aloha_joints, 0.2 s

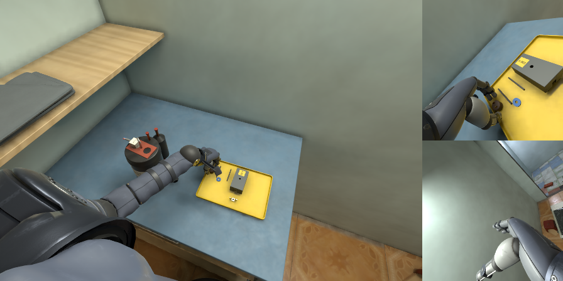R joints 31 120 19 130 -105 68 -15, 428 -342 1634, 94 33 -6, 31 -93 -20, 96, tips 15 -12 123, 21 106 124, 4 106 125, -13 107 122, -28 104 102. L joints 6 27 -17 86 20 -48 12, 523 282 855, 0 0 -100, -100 8 0, 34, tips 15 -22 124, 23 -72 126, 6 -71 125, -10 -41 66, -21 -39 59. Torso joints 891. Base. Head 31 50. Camera 116 40 1599, 55 33 -76, 51 -86 0
[0.104, 0.465, -0.301, 1.500, 0.350, -0.842, 0.213, 0.36, 0.015, -0.022, 0.124, 0.023, -0.072, 0.126, 0.006, -0.071, 0.125, -0.010, -0.041, 0.066, -0.021, -0.039, 0.059, 0.545, 2.091, 0.338, 2.270, -1.836, 1.183, -0.265, 1.00, 0.015, -0.012, 0.123, 0.021, 0.106, 0.124, 0.004, 0.106, 0.125, -0.013, 0.107, 0.122, -0.028, 0.104, 0.102, 0.891, 0.000, 0.000, 0.000, 0.539, 0.869]

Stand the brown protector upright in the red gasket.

[0.104, 0.459, -0.303, 1.480, 0.347, -0.823, 0.210, 0.36, 0.015, -0.023, 0.124, 0.023, -0.072, 0.126, 0.006, -0.071, 0.125, -0.010, -0.041, 0.066, -0.021, -0.039, 0.059, 0.546, 2.091, 0.338, 2.271, -1.836, 1.184, -0.265, 1.00, 0.015, -0.012, 0.123, 0.021, 0.106, 0.124, 0.004, 0.106, 0.125, -0.013, 0.107, 0.122, -0.028, 0.104, 0.102, 0.891, 0.000, 0.000, 0.000, 0.537, 0.869]
